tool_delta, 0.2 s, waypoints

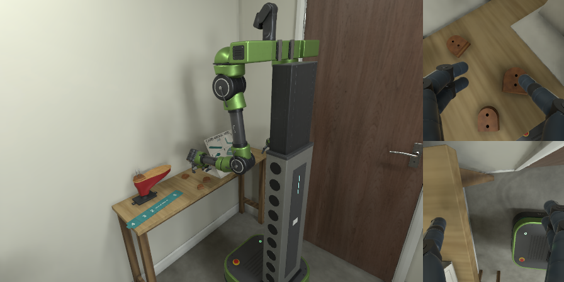R 445 807 1710, 0 99 16, 72 11 -69, 126, tips 0 -75 146, 12 74 147, -12 74 147. L -118 735 1373, -22 75 63, 98 15 15, 67, tips 0 43 146, 12 -41 147, -12 -41 147. Base. Camera 830, -2 36 93, 100 6 0

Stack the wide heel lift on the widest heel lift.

R500500500500500500500 L491522509479505522502t500501500i500499500m500499500
